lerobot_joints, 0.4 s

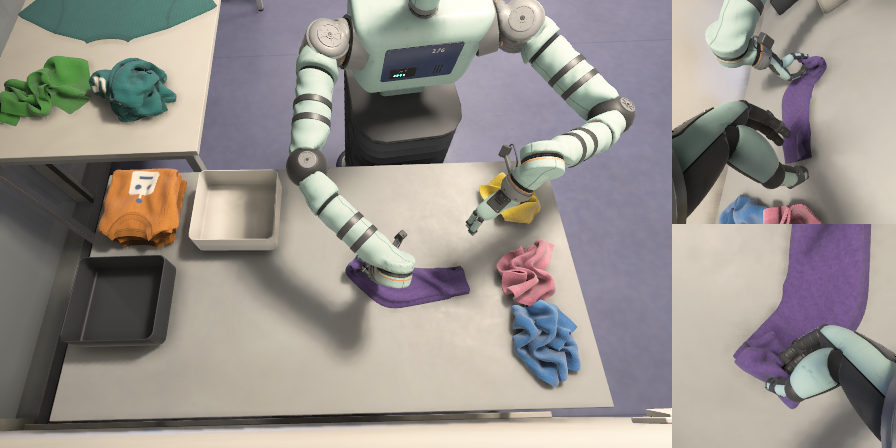R joints 86 36 -77 58 129 -123 44, 537 -202 802, -67 -52 -53, 41 33 -85, 10, tips 13 29 104, 18 52 105, 3 52 105. L joints 74 51 -46 107 103 -88 32, 517 77 922, -4 7 -100, -50 86 8, 39, tips 12 -14 104, 18 -65 105, 3 -65 105. Torso joints 176. Base. Camera 888 -284 1797, -42 3 -91, 13 99 -3
{"right_j1.pos": 85.9, "right_j2.pos": 36.2, "right_j3.pos": -76.5, "right_j4.pos": 58.1, "right_j5.pos": 129.1, "right_j6.pos": -122.9, "right_j7.pos": 44.0, "right_grip.pos": 13, "right_thumb_x.pos": 12.9, "right_thumb_y.pos": 28.8, "right_thumb_z.pos": 104.5, "right_index_x.pos": 18.0, "right_index_y.pos": 51.6, "right_index_z.pos": 104.7, "right_middle_x.pos": 3.4, "right_middle_y.pos": 51.6, "right_middle_z.pos": 104.7, "left_j1.pos": 74.1, "left_j2.pos": 50.9, "left_j3.pos": -46.2, "left_j4.pos": 106.8, "left_j5.pos": 103.4, "left_j6.pos": -88.3, "left_j7.pos": 32.0, "left_grip.pos": 48, "left_thumb_x.pos": 12.2, "left_thumb_y.pos": -14.0, "left_thumb_z.pos": 104.2, "left_index_x.pos": 17.7, "left_index_y.pos": -65.2, "left_index_z.pos": 105.3, "left_middle_x.pos": 3.0, "left_middle_y.pos": -65.3, "left_middle_z.pos": 105.3, "t1.pos": 176.3, "forward.pos": 0.0, "left.pos": 0.0, "turn_left.pos": 0.0}

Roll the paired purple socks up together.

{"right_j1.pos": 86.0, "right_j2.pos": 35.3, "right_j3.pos": -76.4, "right_j4.pos": 56.6, "right_j5.pos": 128.6, "right_j6.pos": -122.8, "right_j7.pos": 43.3, "right_grip.pos": 13, "right_thumb_x.pos": 12.9, "right_thumb_y.pos": 28.0, "right_thumb_z.pos": 104.2, "right_index_x.pos": 18.0, "right_index_y.pos": 51.3, "right_index_z.pos": 105.5, "right_middle_x.pos": 3.4, "right_middle_y.pos": 51.5, "right_middle_z.pos": 104.7, "left_j1.pos": 74.1, "left_j2.pos": 50.9, "left_j3.pos": -46.2, "left_j4.pos": 106.7, "left_j5.pos": 103.5, "left_j6.pos": -88.3, "left_j7.pos": 32.0, "left_grip.pos": 48, "left_thumb_x.pos": 12.5, "left_thumb_y.pos": -14.3, "left_thumb_z.pos": 104.2, "left_index_x.pos": 17.7, "left_index_y.pos": -65.4, "left_index_z.pos": 105.3, "left_middle_x.pos": 3.1, "left_middle_y.pos": -64.7, "left_middle_z.pos": 105.2, "t1.pos": 176.3, "forward.pos": 0.1, "left.pos": 0.1, "turn_left.pos": 0.0}
